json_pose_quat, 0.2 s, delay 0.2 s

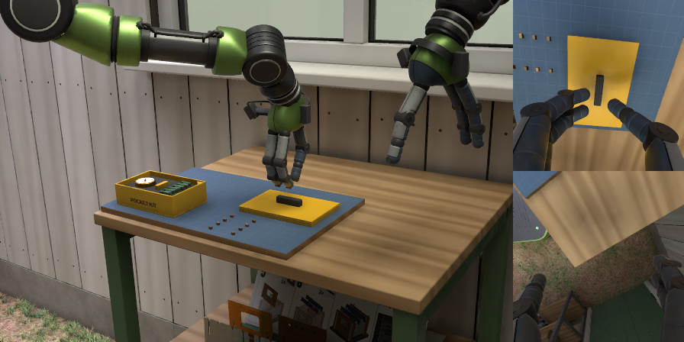R 644 -188 989, 0 0 -100, 100 0 0, 126, tips 0 -75 146, 12 74 147, -12 74 147. L 578 97 878, 0 0 -100, 90 44 0, 22, tips 0 20 146, 12 -19 147, -12 -19 147. Base. Camera 9 -823 1237, 46 84 -31, 87 -49 -4
{"right": {"position": [0.644, -0.188, 0.989], "rotation": [0.001, -0.707, -0.707, 0.001], "gripper": 0.126, "thumb": [0.000, -0.075, 0.146], "index": [0.012, 0.074, 0.147], "middle": [-0.012, 0.074, 0.147]}, "left": {"position": [0.578, 0.097, 0.878], "rotation": [0.001, -0.529, -0.849, -0.001], "gripper": 0.022, "thumb": [0.000, 0.020, 0.146], "index": [0.012, -0.019, 0.147], "middle": [-0.012, -0.019, 0.147]}, "base": [0.000, 0.000, 0.000]}

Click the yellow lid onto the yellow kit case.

{"right": {"rotation": [0.002, -0.707, -0.707, 0.001]}, "left": {"position": [0.578, 0.098, 0.841], "gripper": 0.021, "thumb": [0.000, 0.020, 0.145], "middle": [-0.012, -0.018, 0.146]}}
